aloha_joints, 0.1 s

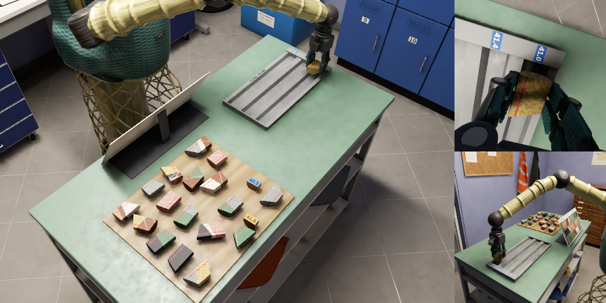R joints 118 -17 45 67 -37 -62 -24, 765 312 68, 0 0 -100, 99 -15 0, 47. Torso joints 608. Base. Camera 1223 -1081 1210, -35 54 -77, 84 54 0
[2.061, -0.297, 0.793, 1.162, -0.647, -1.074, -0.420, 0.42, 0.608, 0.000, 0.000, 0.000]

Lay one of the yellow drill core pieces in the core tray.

[2.037, -0.295, 0.798, 1.166, -0.677, -1.059, -0.402, 0.35, 0.608, 0.000, 0.000, 0.000]
